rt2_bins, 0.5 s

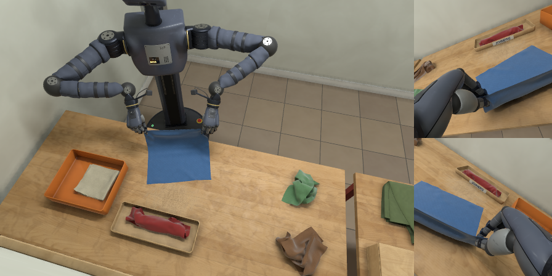R 437 -105 128, 12 24 -96, 99 -12 9, 0, tips 15 39 125, 17 53 126, 6 45 63, -10 43 56, -22 42 51. L 470 184 130, 6 -26 -96, -99 12 -9, 0, tips 15 -44 125, 21 -54 126, 4 -49 126, -13 -47 121, -28 -48 110. Base. Camera 1196 131 1219, -53 5 -85, 11 99 -1

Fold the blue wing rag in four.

0 165 134 138 129 148 134 255 128 128 128 128 128 128 128 128 128 128 128 128 128 128 128 162 135 138 131 150 135 255 128 128 128 128 128 128 128 128 128 128 128 128 128 128 128 128 128 128
